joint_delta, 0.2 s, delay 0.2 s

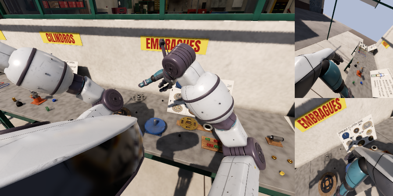R joints 103 28 -34 121 64 -112 125, 673 -14 374, 13 75 -65, 74 -51 -44, 119, tips 21 -13 152, 30 130 154, 6 130 155. L joints 116 -6 36 132 -80 -97 29, 454 601 486, 71 35 -61, 53 -83 15, 119, tips 21 14 152, 30 -130 154, 6 -130 154. Torso joints 368. Base. Camera 109 -149 704, 79 23 -57, 26 -96 -2

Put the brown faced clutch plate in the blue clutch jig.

R498502502500501502498500 L499498497500498500502500 B491522518
